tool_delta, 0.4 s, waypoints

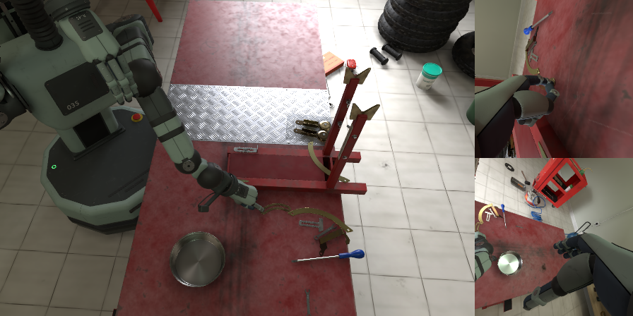R -210 410 447, 0 100 0, 67 0 -74, 81, tips 13 -10 103, 18 89 104, 3 90 105, -11 90 102. L 26 936 473, 6 95 31, -95 -4 31, 0, tips 28 -65 79, 23 -94 101, 4 -34 54, -8 -31 49. Camera 945, 0 83 56, 100 0 0

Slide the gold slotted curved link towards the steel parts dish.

R500501500500500500500 L495462481500506507500t500500501i503511503m500500500r500500500
